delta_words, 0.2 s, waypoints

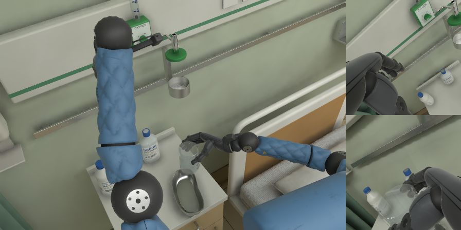R -21 911 736, -83 41 -38, -42 0 91, 67, tips 17 5 124, 27 88 125, 6 89 125, -16 87 121. L -175 479 617, 0 100 0, 50 0 -86, 96, tips 17 13 122, 29 -106 123, 6 -107 125, -18 -107 121. Camera 1955, -6 69 72, 100 9 0

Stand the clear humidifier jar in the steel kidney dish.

R left 9 down 43 near 23 tipaway 0 close 15t502527497i499485499m500494499r500496500 L tipaway 0
